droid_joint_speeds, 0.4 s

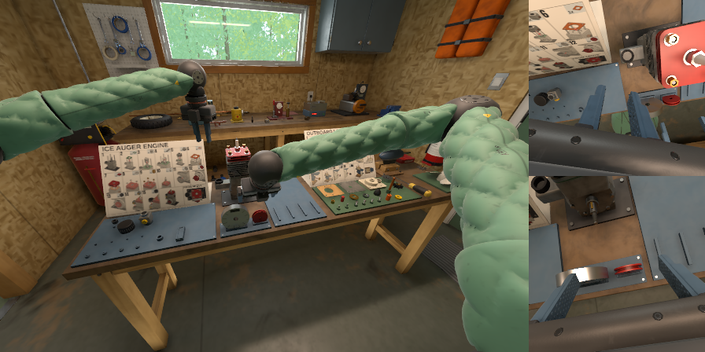R joints 112 47 -109 137 -117 79 -85, 638 -129 146, 57 -1 -82, -1 -100 0, 106. L joints 103 25 -84 85 -81 100 -144, 846 29 300, 4 -1 -100, -42 -91 -1, 31. Torso joints 524. Base. Camera 151 -24 518, 83 -23 -50, -26 -97 0

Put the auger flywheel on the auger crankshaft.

[0.01, -0.16, 0.03, -0.03, 0.04, 0.04, 0.11, 0.04, -0.12, 0.38, -0.03, 0.31, -0.12, -0.12, 0.01, 0.72, -0.003, 0.000, 0.000, 0.000]
